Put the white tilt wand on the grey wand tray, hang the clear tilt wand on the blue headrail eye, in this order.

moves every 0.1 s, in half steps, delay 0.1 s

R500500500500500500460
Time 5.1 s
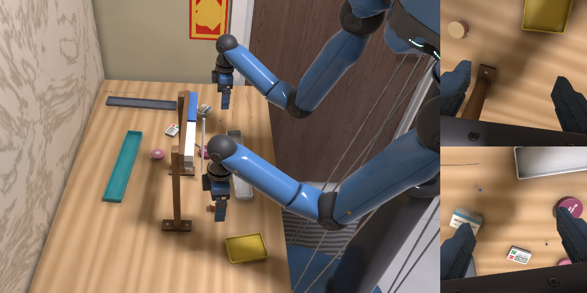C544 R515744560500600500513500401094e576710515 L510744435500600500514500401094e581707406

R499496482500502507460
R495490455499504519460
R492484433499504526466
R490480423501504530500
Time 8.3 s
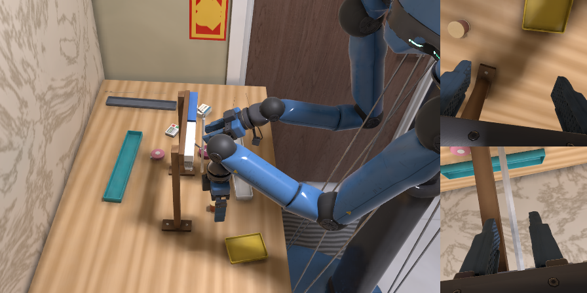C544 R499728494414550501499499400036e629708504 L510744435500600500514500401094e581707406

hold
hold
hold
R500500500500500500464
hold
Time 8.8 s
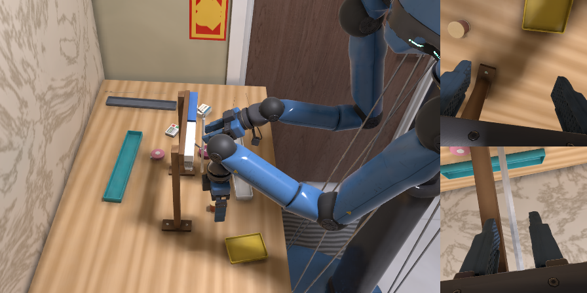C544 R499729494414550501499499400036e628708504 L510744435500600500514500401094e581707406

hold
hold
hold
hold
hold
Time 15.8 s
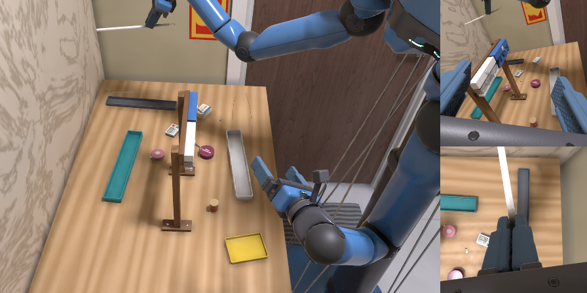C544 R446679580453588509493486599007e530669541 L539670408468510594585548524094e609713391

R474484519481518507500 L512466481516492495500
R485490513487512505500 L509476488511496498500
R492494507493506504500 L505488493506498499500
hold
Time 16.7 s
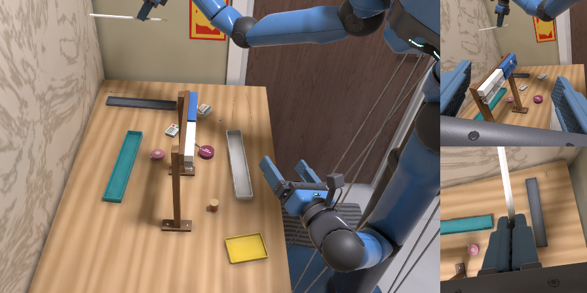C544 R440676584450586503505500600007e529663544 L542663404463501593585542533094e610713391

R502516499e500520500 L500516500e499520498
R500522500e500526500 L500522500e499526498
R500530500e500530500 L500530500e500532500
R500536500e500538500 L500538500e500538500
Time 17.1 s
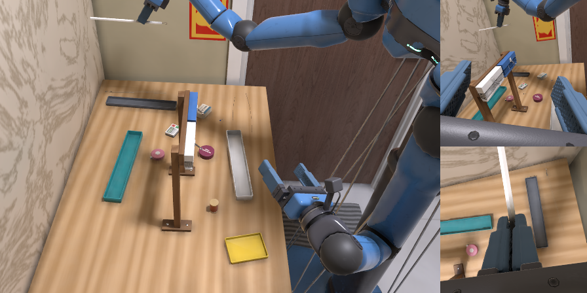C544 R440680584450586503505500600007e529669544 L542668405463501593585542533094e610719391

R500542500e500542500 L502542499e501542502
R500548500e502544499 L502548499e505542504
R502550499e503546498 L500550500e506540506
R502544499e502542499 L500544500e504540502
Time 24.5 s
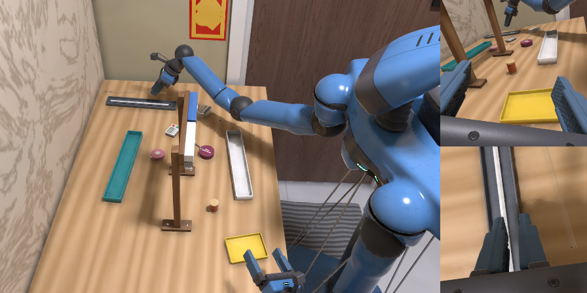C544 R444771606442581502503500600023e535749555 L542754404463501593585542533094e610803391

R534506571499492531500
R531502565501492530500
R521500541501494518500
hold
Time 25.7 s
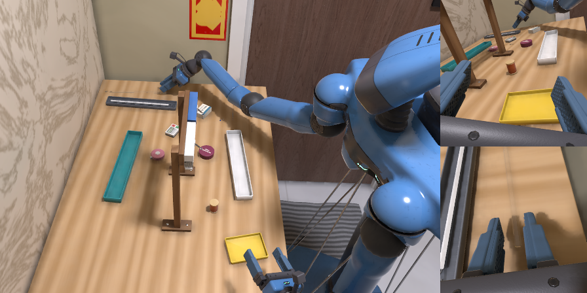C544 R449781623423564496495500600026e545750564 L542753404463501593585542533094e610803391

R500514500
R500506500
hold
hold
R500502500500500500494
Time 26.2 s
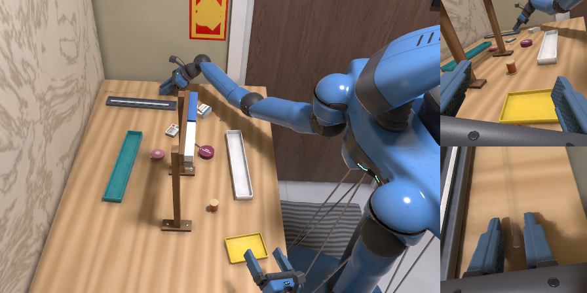C544 R449783623423564496495500600026e545751564 L542753404463501593585542533094e610803391

hold
hold
R500502500500500500494
hold
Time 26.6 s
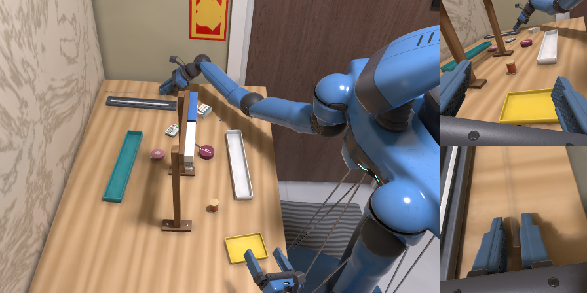C544 R449783623423564496495500600015e545751563 L542753404463501593585542533094e610803391

R500502500500500500495
hold
R500502500500500500497
hold
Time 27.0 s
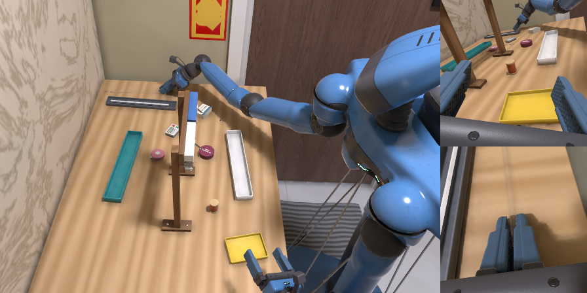C544 R449783623423564496495500600008e545751563 L542753404463501593585542533094e610803391

hold
R498492501
R498476501
R507456500
R523444500
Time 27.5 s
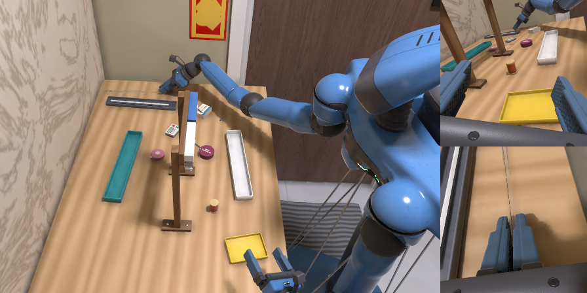C544 R449781623423564496495500600008e545751564 L542753404463501593585542533094e610803391

R524452502
R513476502
R503494501
hold
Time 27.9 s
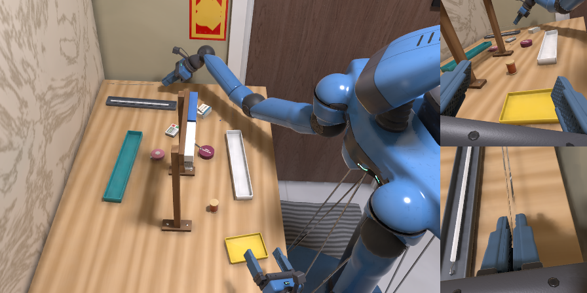C544 R453772623423564497495500600008e546752564 L542753404463501593585542533094e610803391

hold
R500498500500500500500
hold
R500492500 L500492500
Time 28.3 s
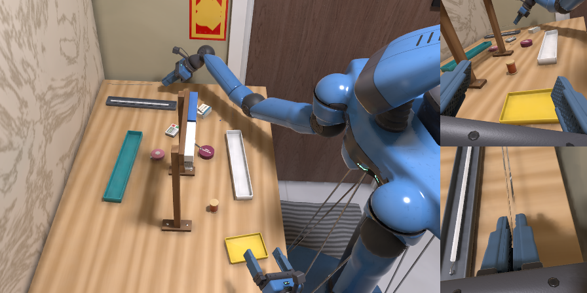C544 R452772623423564496495500600008e546752564 L542753404463501593585542533094e610803391

R500482500e500484500 L500482500e500482500
R500468500e500468500 L500470500e504466502
R502458499e500460500 L502460499e501458502
R502450499e500458500 L502450499e495460496
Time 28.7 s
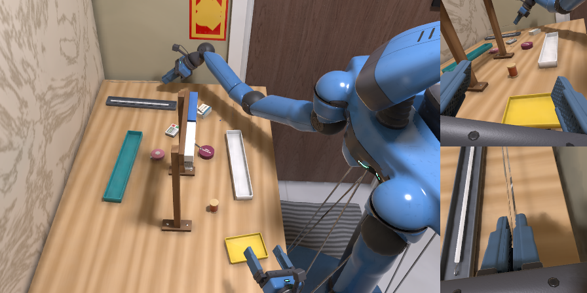C544 R452768623423564497495500600008e546748564 L541749404463501593585542533094e609800391

R500450500e498456501 L500450500e495460496
R500456500e500458500 L500456500e500460500
R500458500e500458500 L500456500e500458500
R500456500e500458500 L501456502e500458500
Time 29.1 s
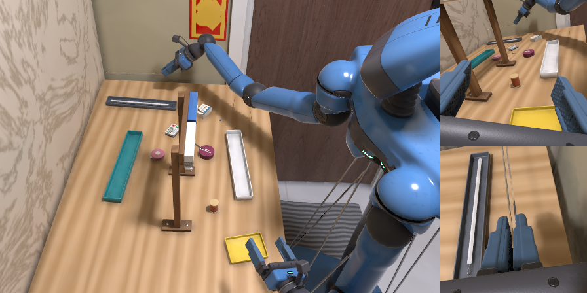C544 R452758623423564497495500600008e546739564 L542739404463501593585542533094e609791390

R502456499e500460500 L501458502e501460502
R502458499e500460500 L502460499e501460502
R500460500e500460500 L501460497e501460502
R500462500e500460500 L500460500e501460502
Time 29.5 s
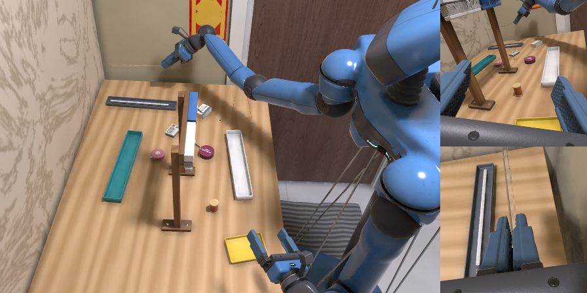C544 R453748623423564496495500600008e546729564 L542729405463501593585542533094e609781390

R500460500e500460500 L500460500e501460502
R500460500e500460500 L500460500e501460502
R500458500e500460500 L500458500e500460500
R500460500e500460500 L500460500e501460502
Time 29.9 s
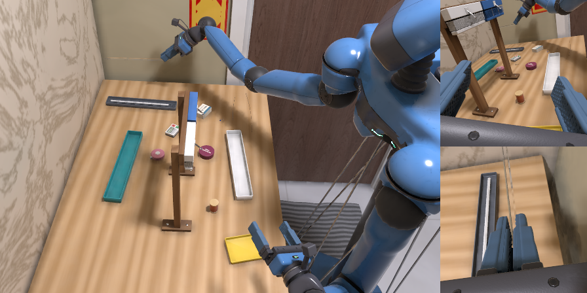C544 R452740623423564496495500600008e546720564 L542721404463501593585542533094e609772390

R500466500e502462499 L500466500e506460506
R502478499e501470497 L500480500e509466508
R502490499 L502492499
hold
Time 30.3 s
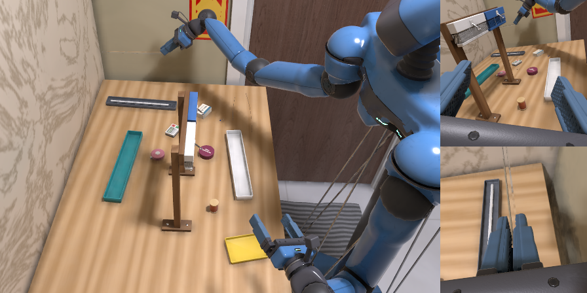C544 R453732623423564496495500600008e546712564 L542713405463501593585542533094e610763391

hold
hold
L500498500
R502496496501500502500 L500498500502500499460
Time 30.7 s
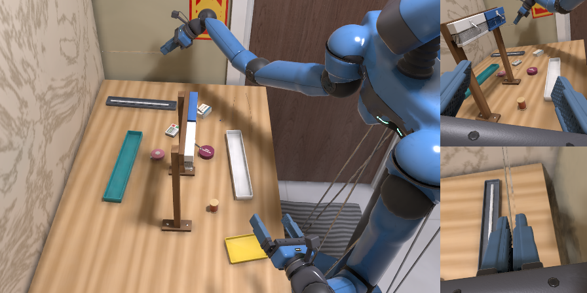C544 R452733623423564496495500600008e546712564 L542714404463501593585542533094e610763391

R510482478504494511500 L496496500508500498460
R522468455508490521500 L490496499513500495460
R536460438513488527500 L487494498517498493500
R546456427517490529500 L485494497521498492500
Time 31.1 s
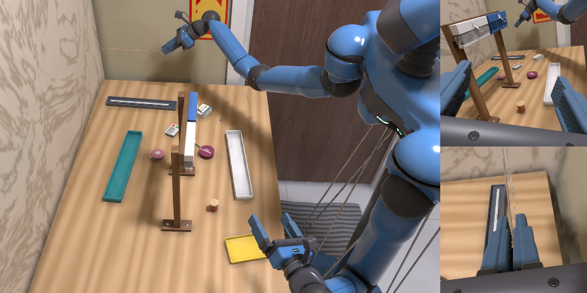C544 R455729618419558496492496600008e550720561 L540713404463497593586538535094e610764392

R552458422518494531500 L485494497521500492460
R552460422520496530500 L487494498520500491500
R548460424521498532500 L486496496520498491500
R545460426519500533500 L485496497521498492500
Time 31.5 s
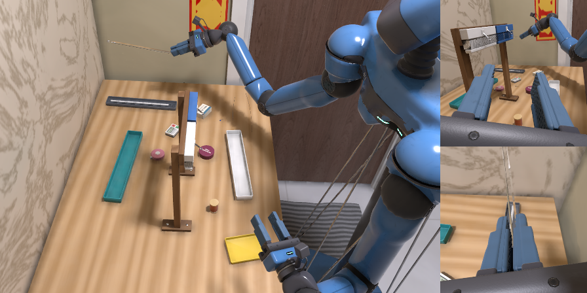C544 R466720602408539499490480597008e560740549 L537712404462485591587526541040e612764393

R542458425519500533500 L487496498521498492500
R539456424521500532500 L489496497520498491500
R537456423521500532500 L489496497518498492500
R534454423519500533500 L489494497519500493500
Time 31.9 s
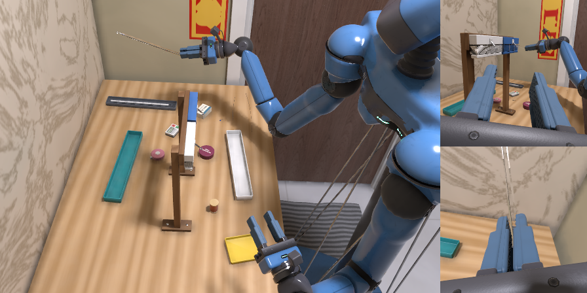C544 R475711585401516504498463593008e571752534 L534711403459474588588514545040e614763395

R533452421519498533500 L489494497519500493500
R534454418520498530500 L489496497518498492500
R533454417520498530500 L489496497518498492500
R533454417521496532500 L491496496519498493500
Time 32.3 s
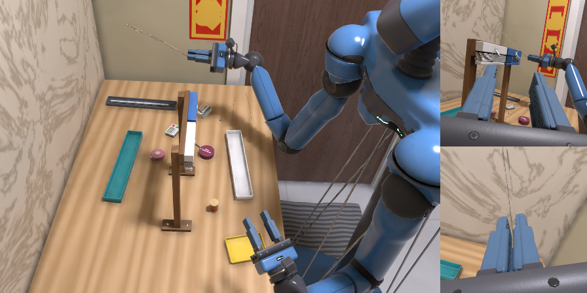C544 R483699565401489504509448585008e582760517 L531710403456463582588500547040e617763397

R532456415522496531500 L491496496519498493500
R532458412522496531500 L489496497520500491500
R533460409522496531500 L489496497520500491500
R535462408521496529500 L491498496520498491500
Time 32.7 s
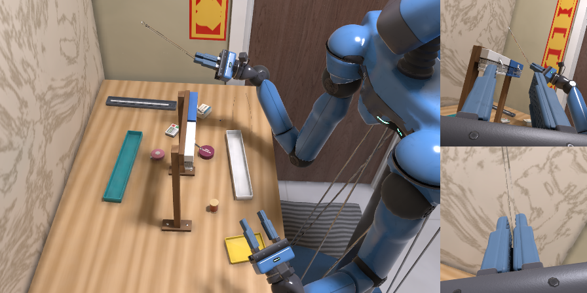C544 R489691549405469498519439577008e588763509 L529709402454455576588489547040e620763398

R537466405521496529500 L491498496522498490500
R538472402522496531500 L490496499523500491500
R536478398522496531500 L489496497525500490500
R535484397521496529500 L489498497526498489500
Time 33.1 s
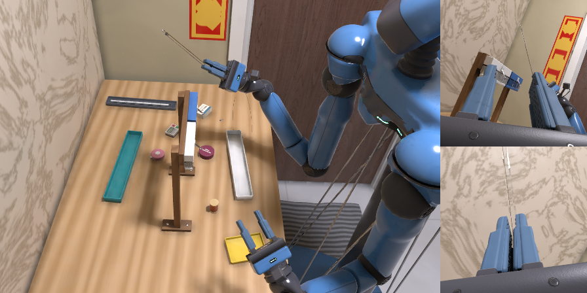C544 R497684528414449489532432567008e599764499 L527709402450446568586476544040e623763399

R532494399521498525500 L491496496526498489500
R529502402522498522500 L490496494525498490500
R527512406523498519500 L491498496524498489500
R522520409523498519500 L491498496524498489500
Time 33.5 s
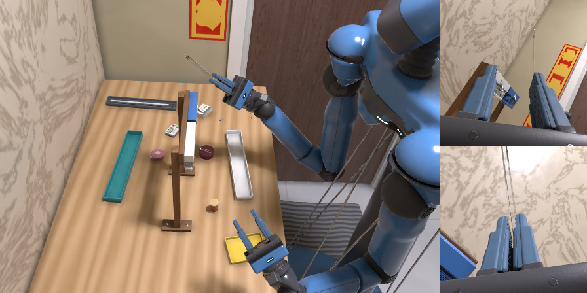C544 R505682505426437479544430556008e612762495 L524708401445438556583461539040e628762400

R520526410523498519500 L491496496525500490500
R519532413523498519500 L490498494523500491500
R519542413524500518500 L490498494523498491500
R517552414524502518500 L490498494525498490500
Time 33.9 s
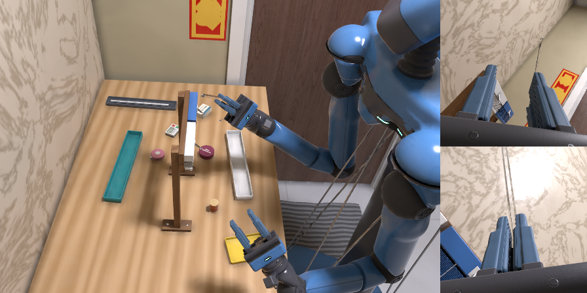C544 R510689483436431466555428543008e621760499 L522708399439433543579447530040e633761400

R517562417524504518500 L490498494524498489500
R515572418526506517500 L487500494522498490500
R512580421528508516500 L488500495521500492500
R508582431527506515500 L488500495521500492500
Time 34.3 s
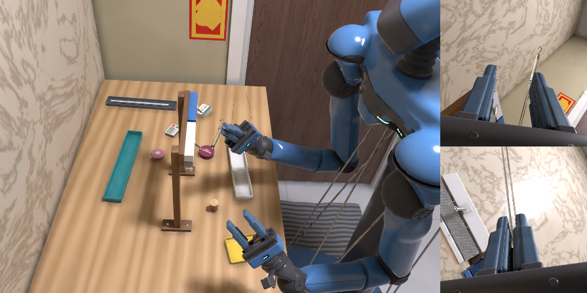C544 R513701468442430457565429529008e624760504 L520707398434432531575437522040e635760399

R505568449520504511500 L489500497515498494500
R503548466516502507500 L494500497509500495500
R501524481 L497500499
R500508493503500501500
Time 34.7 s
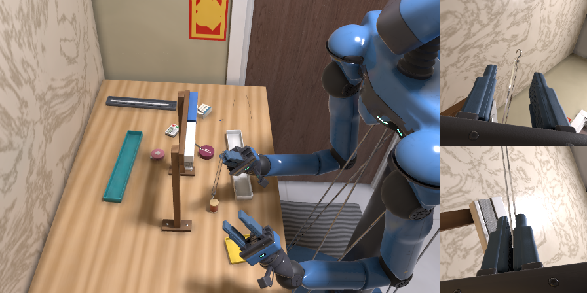C544 R514715456446433449571431515008e623760507 L517708398431432523572432514040e636760397

hold
hold
L485486513500500500486
L468472528
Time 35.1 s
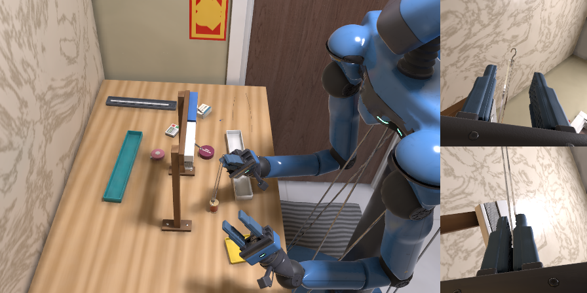C544 R514716455446433448571431514008e623760507 L517708398430432523572432514040e636760397

L462468534
L462472531
L468474525
L476476518
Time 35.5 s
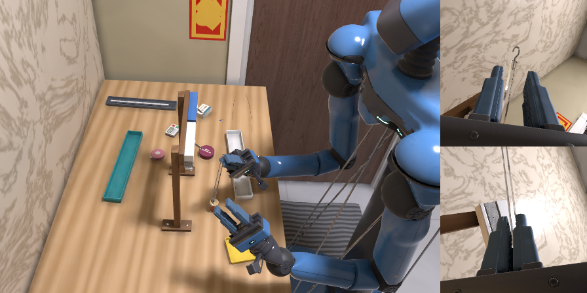C544 R514716455446433448571431514008e623760507 L509701405431432523572432514026e626763393

L485484511
L491492505
L496496500
hold
